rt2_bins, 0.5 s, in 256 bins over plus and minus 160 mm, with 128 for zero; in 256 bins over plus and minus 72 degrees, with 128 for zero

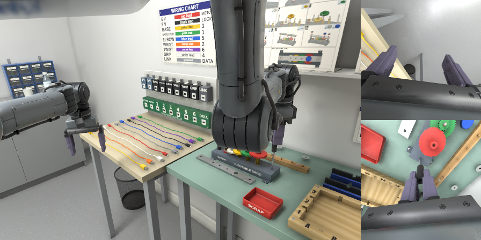R 315 -522 924, 0 0 -100, 96 -29 0, 14. L 481 108 896, 0 0 -100, 0 100 0, 94. Base. Camera -295 -109 1261, 93 -15 -35, -18 -98 -5

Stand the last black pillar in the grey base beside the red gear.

0 128 128 89 128 128 128 255 128 128 128 128 128 128 0 128 128 128
